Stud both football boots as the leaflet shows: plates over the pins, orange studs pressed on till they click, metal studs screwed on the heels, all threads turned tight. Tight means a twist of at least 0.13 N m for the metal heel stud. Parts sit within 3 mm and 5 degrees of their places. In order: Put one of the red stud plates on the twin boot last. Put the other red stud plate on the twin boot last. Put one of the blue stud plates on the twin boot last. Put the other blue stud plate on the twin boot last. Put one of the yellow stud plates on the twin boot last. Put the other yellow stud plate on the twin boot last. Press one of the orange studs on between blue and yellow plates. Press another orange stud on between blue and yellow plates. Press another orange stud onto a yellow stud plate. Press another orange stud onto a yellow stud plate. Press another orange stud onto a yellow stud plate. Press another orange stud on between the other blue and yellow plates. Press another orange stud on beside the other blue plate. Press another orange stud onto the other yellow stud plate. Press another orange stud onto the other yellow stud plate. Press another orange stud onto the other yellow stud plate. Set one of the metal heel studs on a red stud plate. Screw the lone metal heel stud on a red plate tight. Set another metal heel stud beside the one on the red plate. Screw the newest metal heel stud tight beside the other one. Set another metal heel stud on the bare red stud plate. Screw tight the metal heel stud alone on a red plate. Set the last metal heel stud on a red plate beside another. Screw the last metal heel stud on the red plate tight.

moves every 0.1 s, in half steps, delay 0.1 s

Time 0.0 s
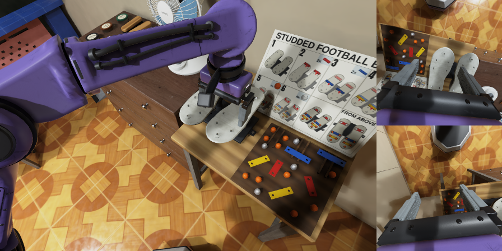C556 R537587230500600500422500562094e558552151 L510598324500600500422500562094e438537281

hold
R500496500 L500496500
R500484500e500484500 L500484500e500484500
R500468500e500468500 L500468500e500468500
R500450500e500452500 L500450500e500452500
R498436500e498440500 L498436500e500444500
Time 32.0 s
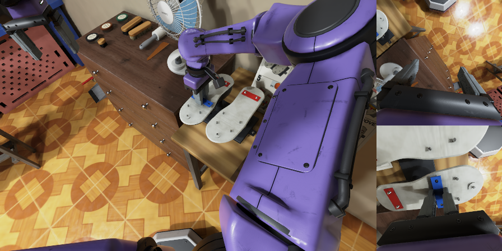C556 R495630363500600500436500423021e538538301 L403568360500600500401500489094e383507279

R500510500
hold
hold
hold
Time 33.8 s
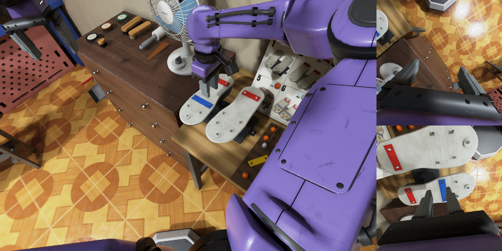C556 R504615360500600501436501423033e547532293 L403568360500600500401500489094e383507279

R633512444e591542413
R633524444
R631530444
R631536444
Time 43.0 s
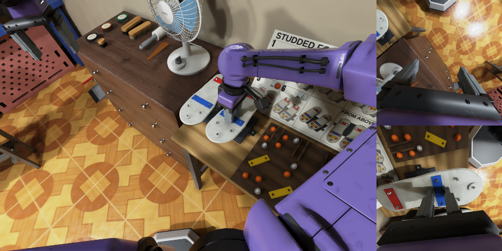C556 R519628343500600500436500423028e562539279 L404568360500600500401500489094e383507279

R535422465500468500500
R561448438500454500500
R578498422500438500500
R583544416498428500500
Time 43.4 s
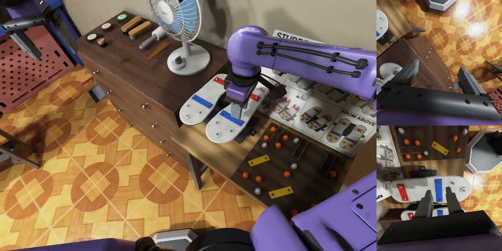C556 R525618338500600501450500413033e568542271 L403568360500600500401500489094e383507279

R576584422498422500500
R565608431498418498500
R553624442500420498500
R544630451500426498500
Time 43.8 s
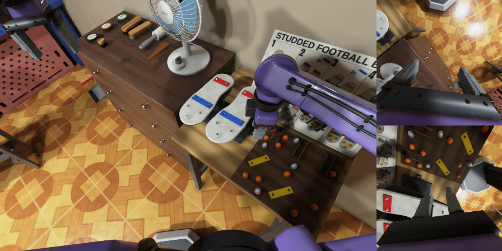C556 R537632325499600500495500400033e575565251 L404568360500600500401500489094e383507279

R531614464500440498500
R520594477500456498500
R511588487500468498500e501488514
R507588492500476500500e499456544
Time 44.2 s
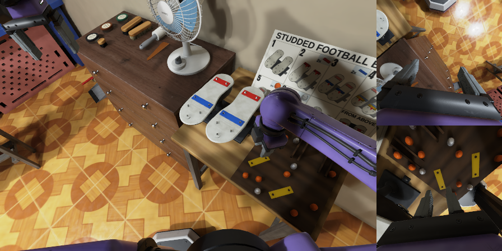C556 R541648320500600500522500402033e575569247 L404568360500600500401500489094e383507279

R506568496500484500500
R504540498
hold
hold
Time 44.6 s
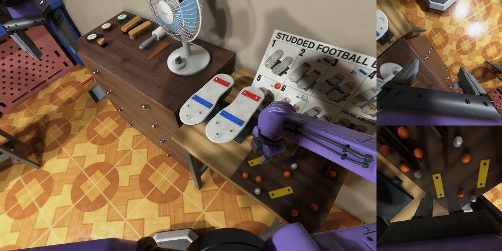C556 R542658320500600499531499405033e575562254 L403568360500600500401500489094e383507279

hold
hold
R500514502
R502528502
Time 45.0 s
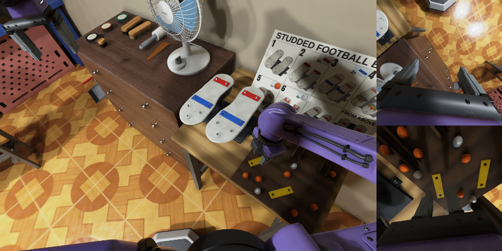C556 R542658320500600500530500405033e575561255 L404568360500600500401500489094e383507279

R502540502
R500544502
R500538502
R498530500
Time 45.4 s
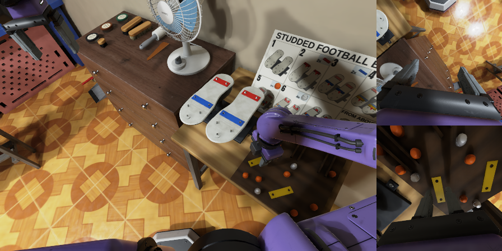C556 R542665320500600499530499405033e572554265 L403568360500600500401500489094e383507279

R500520500
hold
R500506500
hold
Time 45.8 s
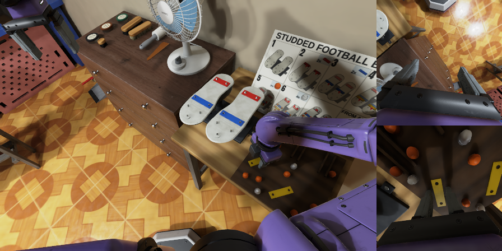C556 R542668320500600500530500405033e571553268 L404568360500600500401500489094e383507279

hold
R498500500500500500467
hold
hold
hold
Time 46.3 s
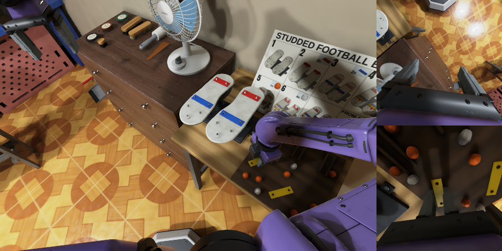C556 R542668320500600500530500405021e571553268 L404568360500600500401500489094e383507279

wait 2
R500484500
R502464500
R500436500500504500500e529546416
R496416500500508500500e529598380
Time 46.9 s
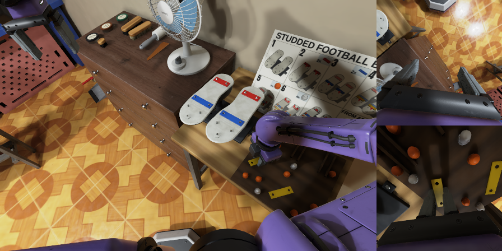C556 R542665320500600500530500405021e573555263 L403568360500600500401500489094e383507279

R490396503500516500500e519614385
R485380507500524500500e506588418
R479370512500534498500e501536464
R470368520498540498500e502490502
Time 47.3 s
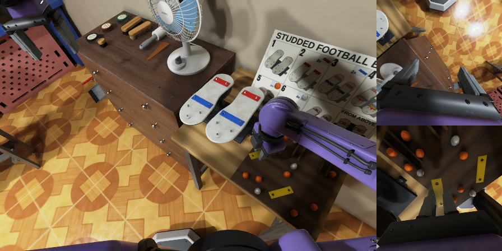C556 R541648321499600501522501402021e575570247 L404568359500600500401500489094e383507279

R456374529498546498500
R443382538498550500500
R428396547498552500500
R416410554500554500500
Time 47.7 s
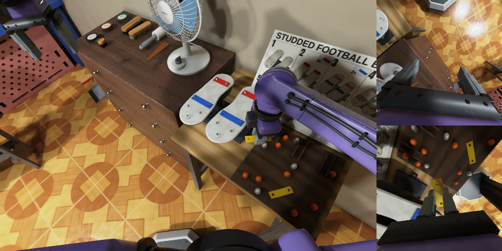C556 R534629325500600500497500400021e575560255 L404568360500600500401500489094e383507279

R403428561500554500500
R392444568500554502500
R386464571500552502500
R382480575502550502500e403416613
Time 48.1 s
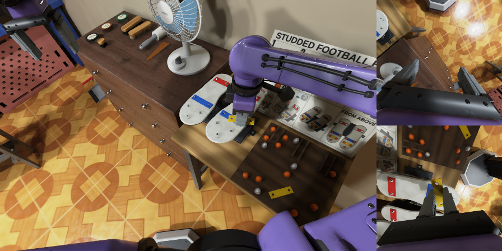C556 R522618333501600500471500404021e569543268 L404568360500600500401500489094e383507279

R380498575502548502500e397440608
R382510573502542502500e396462600
R399514560502534502500e410480581
R418516548502524502500
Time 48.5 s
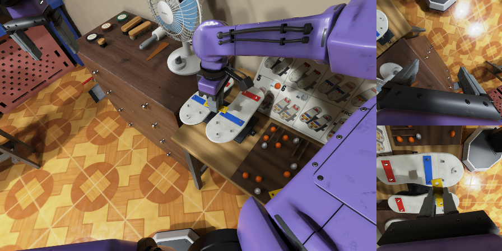C556 R502617347501600499445500416021e550530289 L404568360500600500401500489094e383507279

R427520542502518502500
R431524543502514502500
R445520534
hold
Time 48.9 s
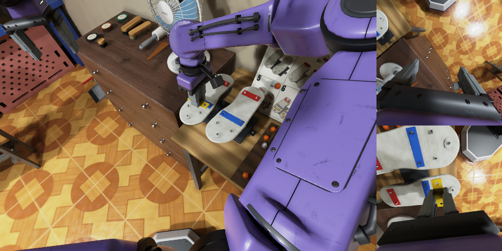C556 R490620354501600500437500423021e539530297 L404568360500600500401500489094e383507279

hold
R496502502
hold
hold
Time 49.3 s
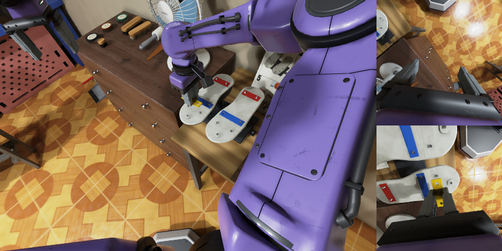C556 R487621356500600500436500423021e537530298 L403568360500600500401500489094e383507279

R504518498
R506534494
R506544494
R504544496
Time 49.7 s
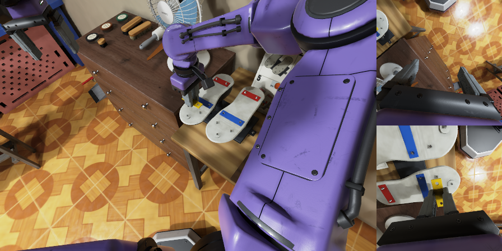C556 R488624355500600500436500423021e537532299 L403568360500600500401500489094e383507279

R502536498
R500530500
R500522500
R500518500
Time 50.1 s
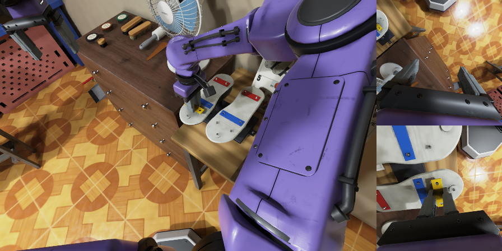C556 R488630355500600500436500423021e537534300 L404568360500600500401500489094e383507279

R500516500
R500512500
Re504510502
hold
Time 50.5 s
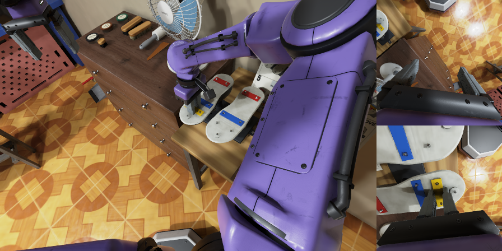C556 R488632355500600500436500423021e536535301 L404568360500600500401500489094e383507279

hold
hold
hold
R500502500500500500510
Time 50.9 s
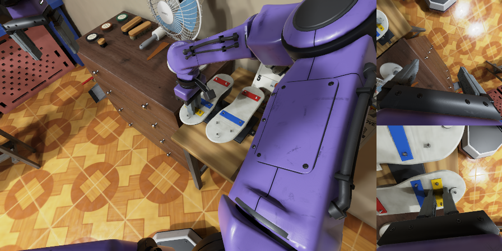C556 R488632355500600500436500423021e537535301 L404568360500600500401500489094e383507279

R500502500500500500507
R500502498
hold
R500492500
R500474500
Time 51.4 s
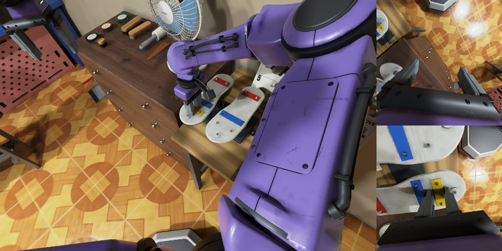C556 R488632355500600500436500423028e537535301 L403568360500600500401500489094e383507279

R502448498
R504422494500496500500
R522412478500490500505
R546416453500482500500e567470439
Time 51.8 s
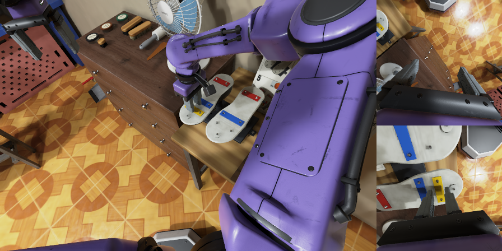C556 R488624355500600500436500423029e539530298 L403568360500600500401500489094e383507279

R574438429500476500500
R593468413500470500500
R604498404498466500500
R604518400498462500500e613560390
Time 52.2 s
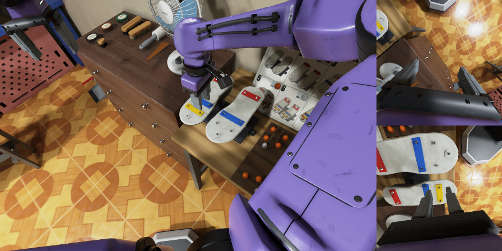C556 R500615344500600501447501415033e555530284 L403568360500600500401500489094e383507279

R602534400498458500500e607588384
R600544399498456498500e600624375
R598552401498456498500
R594558403498454498500e560702350
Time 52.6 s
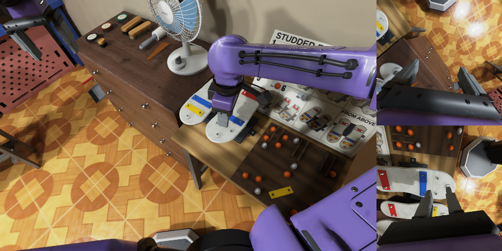C556 R516619329500600501467500406033e572547264 L403568360500600500401500489094e383507279

R594564405498454500500e524714339
R593570407498456498500e491698335
R595574407498458496500
R593578409498460496500
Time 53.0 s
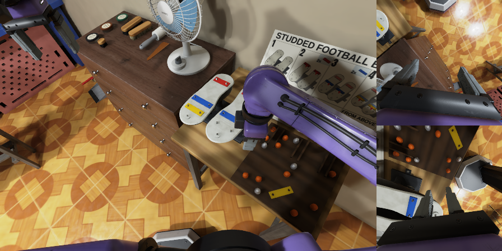C556 R529627316498600501489500401033e575573245 L404568360500600500401500489094e383507279

R591584411498462496500
R589590413498464498500
R578586424498470496500e448534392
R561574438498478498500e470502421
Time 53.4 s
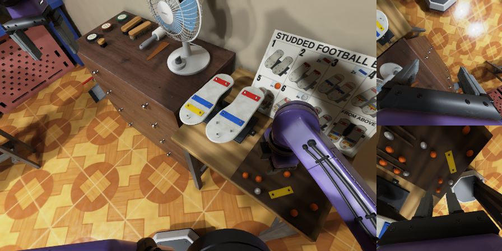C556 R544642301499600500512501401033e563593217 L403568360500600500401500489094e383507279

R546568455500484496500e490478449
R537576465500486498500e502468468
R528570474500490498500e506470480
R519550481e505480490
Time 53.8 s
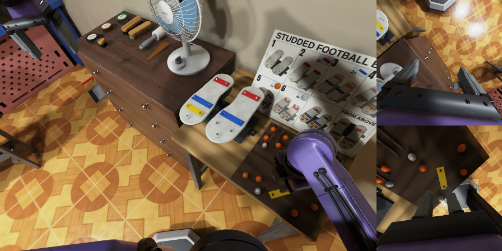C556 R551652294500600500521500402033e562590211 L404568360500600500401500489094e383507279

hold
hold
hold
hold
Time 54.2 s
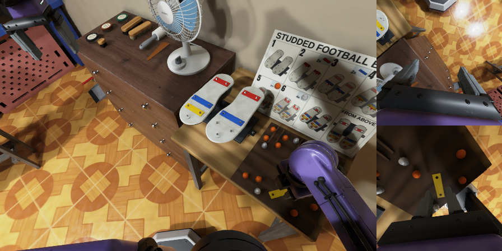C556 R554658292500600500523500403033e563588210 L404568360500600500401500489094e383507279

R502514502e510490507
R504528502e515482513
R504540502e515486517
R502544500
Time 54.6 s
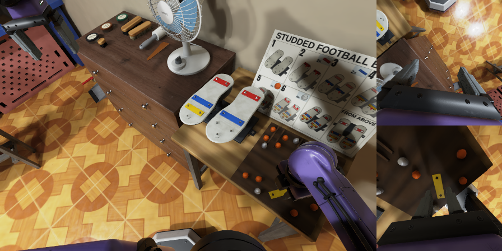C556 R554661292500600500523500403033e564586211 L404568360500600500401500489094e383507279

R500538500
R500530500
R500520500
R500512500
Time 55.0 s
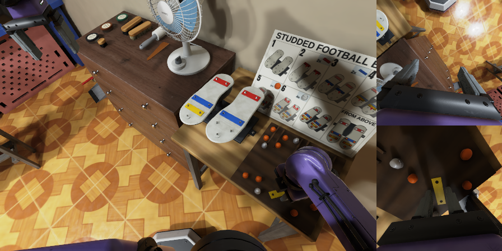C556 R554667292500600500523500403033e565586213 L404568360500600500401500489094e383507279

hold
hold
R500502500500500500467
hold
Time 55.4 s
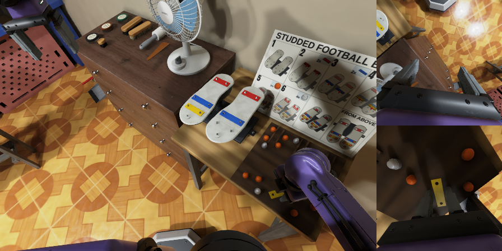C556 R554667292500600500523500403033e565586213 L404568360500600500401500489094e383507279

hold
R500502500
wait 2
R500484500
R498464500e499494490
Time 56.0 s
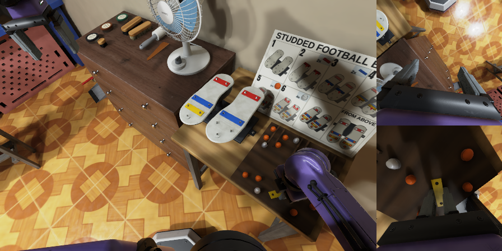C556 R554667292500600500523500403021e565586213 L403568360500600500401500489094e383507279

R496434504500504500500e503484490
R489412509500510500500e506480494
R476396524500522500500e519472515
R459388541500534500500e531464540
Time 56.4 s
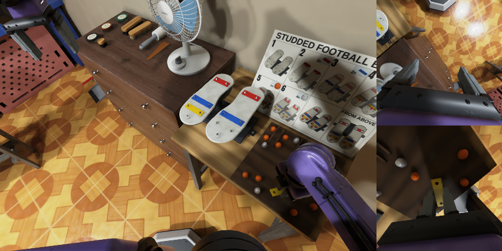C556 R554659293500600500521500402021e565585212 L404568360500600500401500489094e383507279

R443390558498546500500e543458571
R431396569498554500500
R420408580498560502500
R413418586500562502500
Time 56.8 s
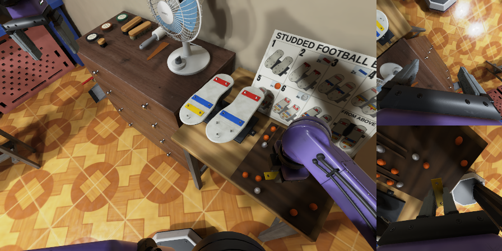C556 R545640302501600500496500400021e573576225 L404568360500600500401500489094e383507279

R409428589500564502500
R405438593500564500500
R402444595500562500500
R402452595500556500500
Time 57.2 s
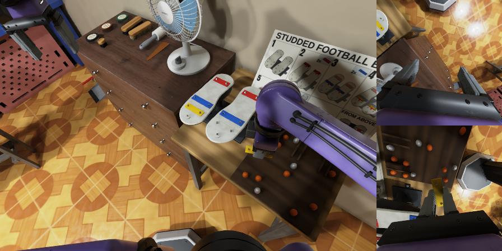C556 R531629316501600500462500407021e576563250 L404568360500600500401500489094e383507279

R418462580502544502500
R433470565502532502500
R439476560502524502500
R439478560502518502500
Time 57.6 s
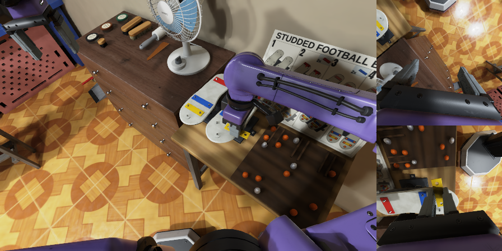C556 R519624327501600499443500418021e572553265 L403568360500600500401500489094e383507279

R452484548502512500500
R470490530
hold
hold
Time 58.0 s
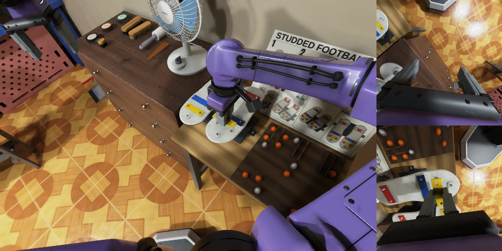C556 R511621335501600500436500423021e566546276 L403568360500600500401500489094e383507279

hold
hold
hold
R502516500
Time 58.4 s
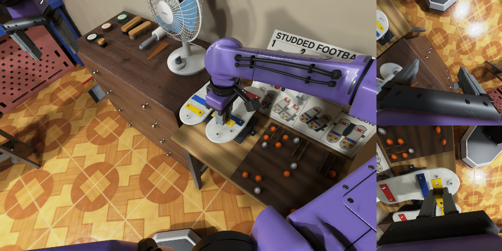C556 R511621335500600500436500423021e566546276 L404568360500600500401500489094e383507279

R506532496
R506544496
R504546496
R502538498
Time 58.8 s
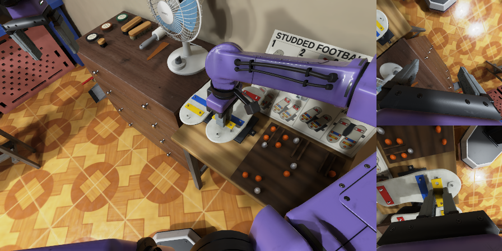C556 R512625335501600500436500423021e566548276 L404568360500600500401500489094e383507279

R500530498
R500522500
R500518500
R500514500
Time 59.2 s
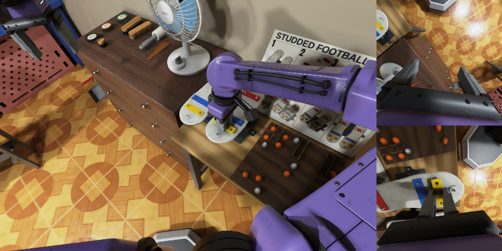C556 R512630335501600500436500423021e566548277 L403568360500600500401500489094e383507279

R500512500
hold
hold
hold
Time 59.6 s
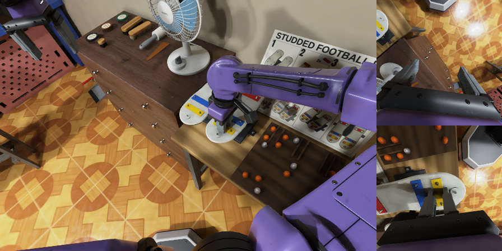C556 R512632335501600500436500423021e566549278 L404568360500600500401500489094e383507279

R500502500500502502510
R500502500500502502507
hold
R500502500500500500500
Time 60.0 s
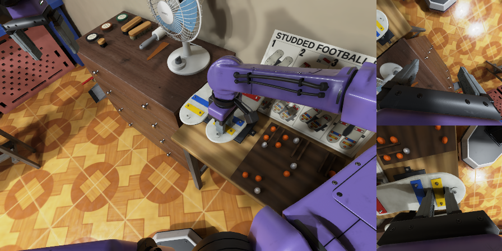C556 R512632335500600500436500424028e566549277 L403568360500600500401500489094e383507279

R500498500
R500484500
R500464498
R500436496
R505420486500500500503
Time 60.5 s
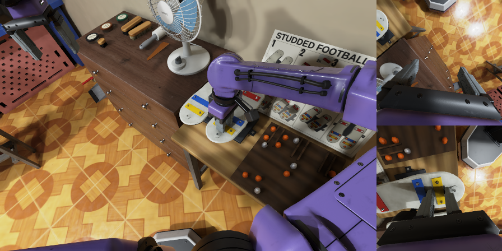C556 R512628335500600500436500424028e566548276 L404568360500600500401500489094e383507279

R521430460
R541458431
R553506410
R558548404
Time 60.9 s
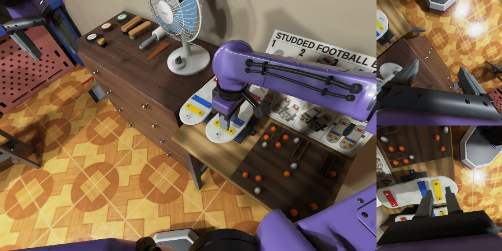C556 R515619329500600501436500424031e570549269 L403568360500600500401500489094e383507279

R553584408
R546604417
R538618429
R531620442e502534446
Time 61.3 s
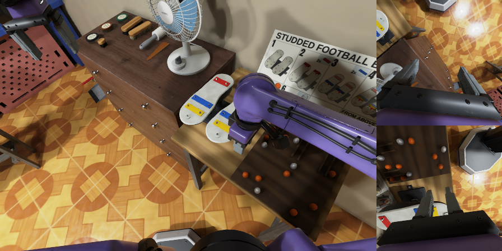C556 R524632315499600500436500424031e576563251 L404568360500600500401500489094e383507279

R523606458
R516586471
R509582483
R507584487
